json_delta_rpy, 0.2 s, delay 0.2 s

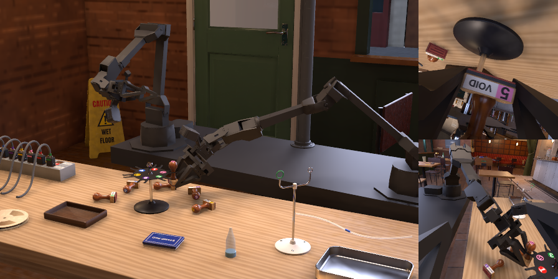R 320 -303 292, -2 100 -5, 94 3 33, 66. L 441 -117 75, 63 -48 -60, 56 83 -7, 39. Camera 1800 867 689, -81 -52 -28, -54 84 -1

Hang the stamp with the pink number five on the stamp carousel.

{"left": {"position": {"x": 0.6, "y": -1.4, "z": -0.8}, "rotation": {"roll": -0.5, "pitch": -0.1, "yaw": -0.2}, "grip": 0.44}}
